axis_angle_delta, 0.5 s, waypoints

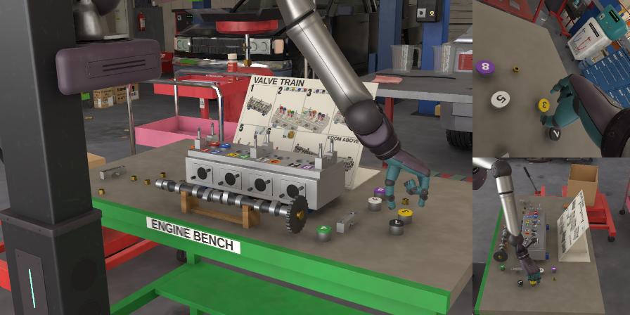R 470 -504 49, 0 0 -100, 70 -71 0, 35, tips 15 13 125, 15 82 125, 7 44 74, -10 40 66, -22 40 59. Base. Camera -714 -904 499, 78 57 -27, 58 -81 -3

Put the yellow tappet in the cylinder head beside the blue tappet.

position: 0.1 0.0 -2.2; gripper: 2.7; thumb: 0.0 0.2 0.0; index: 0.0 -0.6 0.0; middle: 0.0 0.0 0.1; ring: -0.1 0.0 0.0; little: 0.1 0.0 0.0
base: 0.0 0.0 0.0
